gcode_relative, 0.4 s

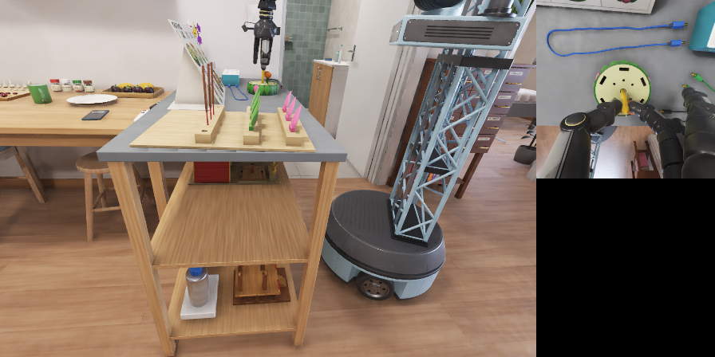R 696 9 979, 5 -6 -100, 44 -89 7, 7, tips 0 -17 175, 30 100 175, 0 13 178, -30 95 176. Base. Camera 262 1193 1072, 27 -83 -48, -94 -33 5

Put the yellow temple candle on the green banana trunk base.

G91 G1 X0.0 Y-0.1 Z-0.4 A0.0 B0.0 C0.0 S11.0
M100 (thumb) 0.0 -12.6 4.3
M100 (middle) 0.0 19.0 7.5
